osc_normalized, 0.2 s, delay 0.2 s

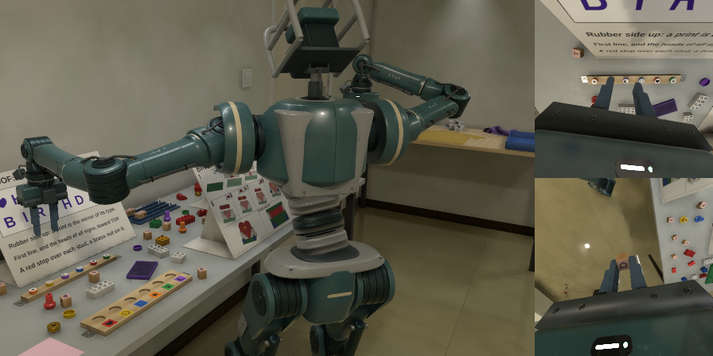R 339 -299 346, 1 0 -100, 80 60 1, 19. L 190 668 142, -1 0 -100, 48 -88 0, 34. Base. Camera -1157 524 633, 91 -31 -27, -31 -95 2

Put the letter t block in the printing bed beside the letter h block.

[0.000, 0.000, 0.000, 0.000, 0.000, 0.000, 0.82, -0.126, 0.229, -0.098, 0.000, 0.000, 0.000, 0.38, 0.000, 0.000, 0.000]
